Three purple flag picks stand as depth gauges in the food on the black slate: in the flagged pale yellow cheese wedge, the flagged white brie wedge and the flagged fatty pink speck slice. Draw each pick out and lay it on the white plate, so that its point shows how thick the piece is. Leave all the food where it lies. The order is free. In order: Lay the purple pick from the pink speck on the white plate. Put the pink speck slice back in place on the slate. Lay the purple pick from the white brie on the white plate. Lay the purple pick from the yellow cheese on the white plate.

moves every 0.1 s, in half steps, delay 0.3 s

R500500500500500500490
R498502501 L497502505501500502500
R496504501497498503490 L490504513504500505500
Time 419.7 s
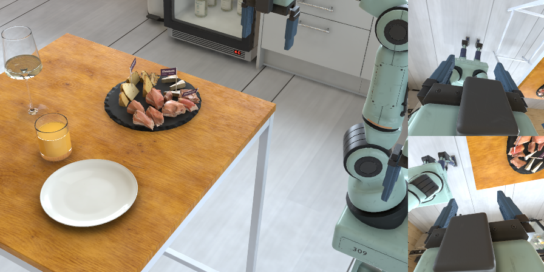C540 R537665532500600500412500548094e599637502 L588666404500600500413500549094e645645435

R488508505497496505500 L475508536510502512500
R482516507495494509490 L456516563517504517500
R475522511492494512500 L437522589522504523500
R469528513490492513490 L424528608523504525500
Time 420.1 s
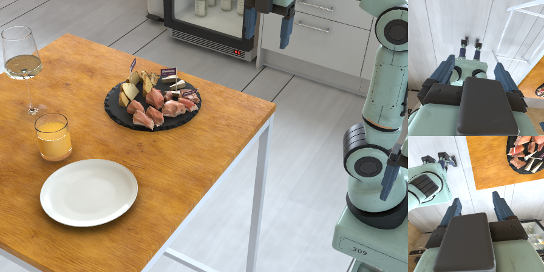C540 R537666532499600499412500548074e599637502 L587666406498600502413497549094e645644435

R465530514490492513500 L416530617524504529500
R462532514490490513490 L412530623524504529500
R462532514490490513500 L412530626526504528500
R462532514490490513490 L414530624526504528500
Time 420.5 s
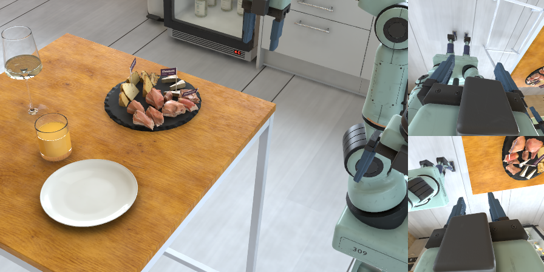C540 R532670534492600494410496544054e599637504 L576670421485598514415480550094e648643438

R462532514492492515500 L412530626526504528500
R462532514492492515490 L411530624526504531500
R463532512492492515500 L411530624527504529500
R463532512490492513490 L412530623526506528500
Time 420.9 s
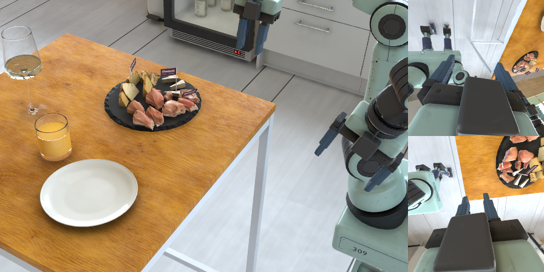C540 R526675536486598488409492540034e597637507 L562675440471592527421461548094e649642441

R463534512490492513500 L412530623526506528500e472506523
R463534512490492513500 L412530623524504529500
R462534511492490515500 L412530623524504529500
R464532510492490515500e479502510 L411530621524504529500
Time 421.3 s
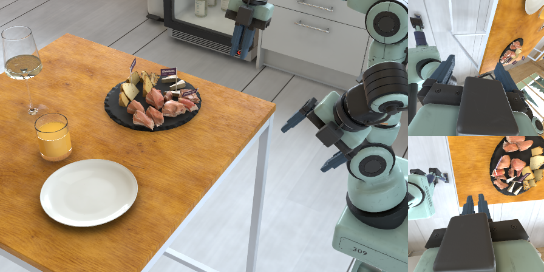C540 R520680538479596482408487536014e595637510 L548680460459582540430444543094e646643443

R465534508490490513500 L411530621524504529500
R465532508490492513500 L411530618526504531500
R464534507490492513500 L411528618527504529500
R464534507490492513500 L413528617527504529500
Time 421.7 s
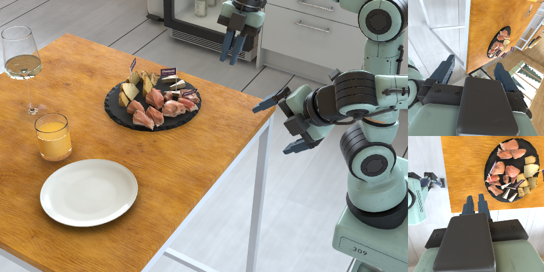C540 R514685539473593476407481532014e592638512 L534685479448569551440428536094e639645447

R464534507490492516500 L411528618526504528500
R464536504492492515500 L410530617524504529500
R466536503492492515500 L412530616524504529500
R466536500490492513500 L412530613526504531500
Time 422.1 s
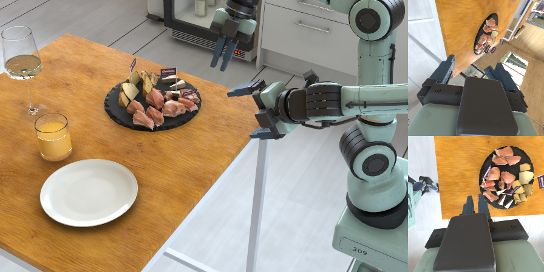C540 R509691540468590470407476529014e588638514 L520689498440552561453415526094e628650449

R469532497490492513500 L417528606527504529500
R472530495490492513500 L422526597527504529500
R476526494490492513500 L432522581526504528500e418610501
R482522491490492513500 L443516563523502528500e429608497
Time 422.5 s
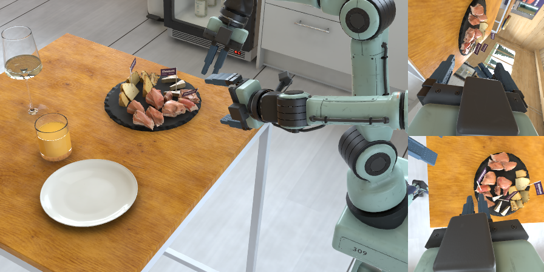C540 R503696540462585463408471526014e584639516 L506694517436534569468407516094e614663451

R486514493492492512500 L458510543519502523500e446594495
R492510494 L471506524515500518500e464574491
R496504495497496505500 L482502510e478548492
L493502504e489524493
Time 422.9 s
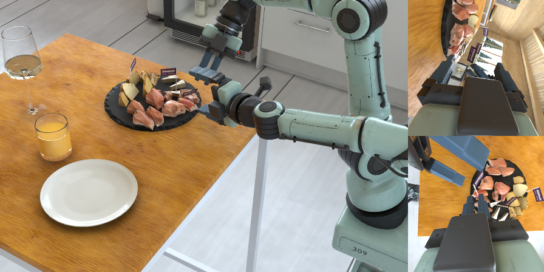C540 R500700539458580457409466524014e581640517 L497697529434515573482402504094e602679451

Le495510497
hold
hold
hold
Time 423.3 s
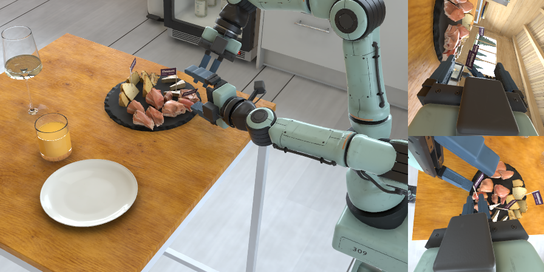C540 R500701539457579455410464523014e581640517 L495697530433509574486401500094e599685450

R499504498 L497502503
R495510497 L494504508
R491518492 L487510516
R488524489 L484514524
R486528486 L482518525501500502500
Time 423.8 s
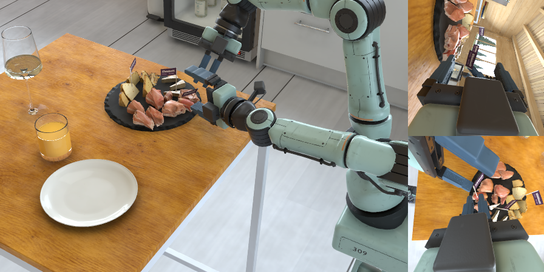C540 R499701539457579455410464523014e580640517 L495698530433509574486401500094e599685450

R486530486500500500496 L484516521
R487526487 L489514512
R489520491 L494510505
hold
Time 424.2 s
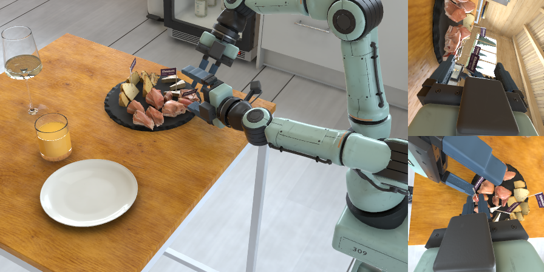C540 R498705537457579455410464523014e579641517 L492700534433509574487401500094e597688455

L498504501
hold
R498500501500500500503
R498500501500500500503
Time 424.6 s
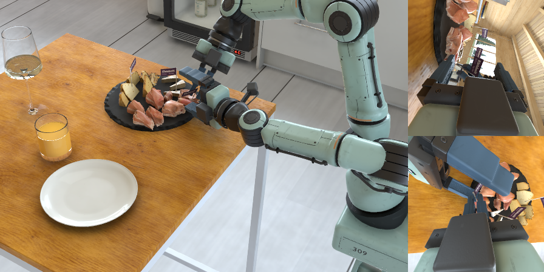C540 R496708535457579455410464523010e577641517 L491701535433508574487401499094e597690456

R500500500500500500495
hold
R500500500500500500495
hold
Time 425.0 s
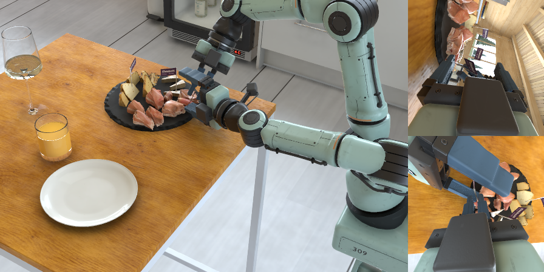C540 R496708535457579455410464523005e577641517 L491702535433508574487401499094e597690457

hold
R502496499
R502492496
R505482493
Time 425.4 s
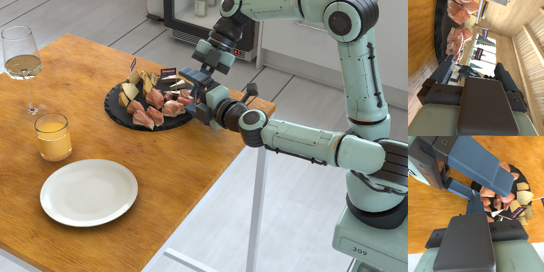C540 R496708535457578455410464523001e577641517 L491702535433508574487401499094e597690457

R507474489
R507472486500500500500
R505476488
R505484493
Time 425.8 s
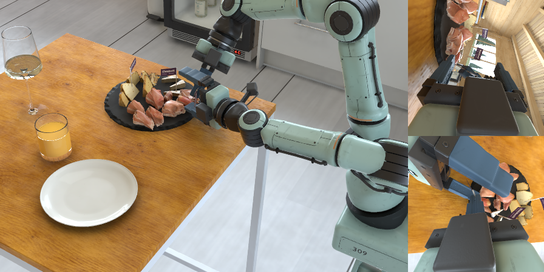C540 R496706535457579455410464523001e579641517 L491701535433508574487401499094e597690457

hold
R502498499
hold
hold
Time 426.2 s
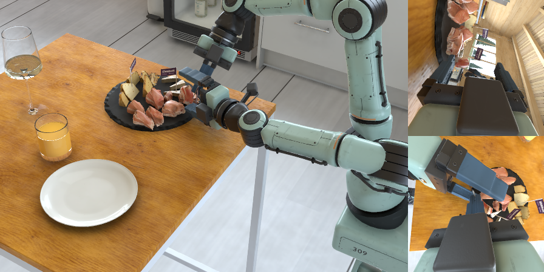C540 R497703533457579456410464523001e582640517 L491702535433508574487401499094e597690457

hold
hold
hold
hold
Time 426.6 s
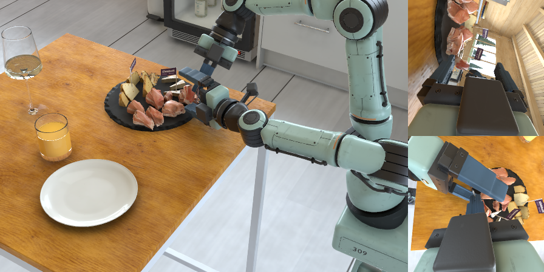C540 R497703533457579455410464523001e582640517 L491702535433508574487401499094e597690457

hold
hold
hold
hold
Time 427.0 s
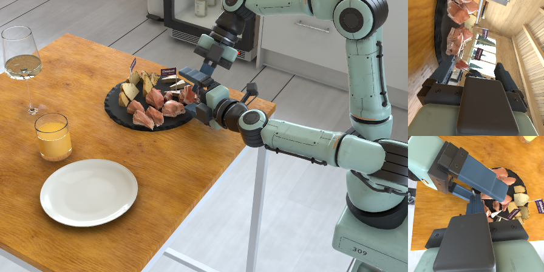C540 R497703533457579455410464523001e582640517 L491702535433508574487401499094e597690457

hold
hold
hold
hold
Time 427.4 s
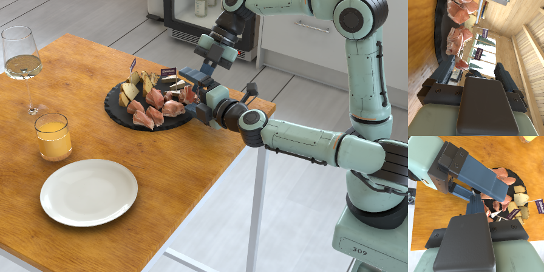C540 R497703533457579455410464523001e582640517 L491701535433508574487401499094e597690457

hold
hold
hold
hold
